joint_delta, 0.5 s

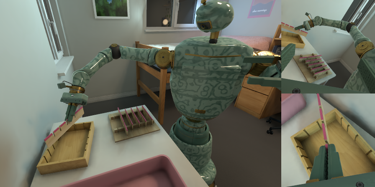R joints 37 100 -47 87 -64 32 -39, 508 -618 155, 70 6 -71, 7 -100 -1, 3. L joints 67 36 -29 113 -74 75 -40, 431 51 409, -19 -98 -7, -95 16 28, 110. Torso joints 241. Base. Camera 892 -161 520, -86 -25 -44, -27 96 -1

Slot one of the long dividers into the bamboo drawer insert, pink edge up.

R613293535179447853001497 L499500500501500500500500 B500500500
